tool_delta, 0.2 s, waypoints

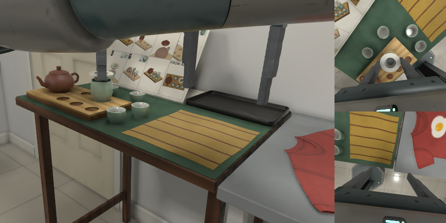R 103 111 465, 0 100 0, 81 0 -59, 128. L -184 169 807, 0 100 0, 26 0 -97, 71. Base. Camera 271, 2 32 95, 100 -6 0

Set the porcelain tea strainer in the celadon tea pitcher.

R500500500 L500500515500500500494
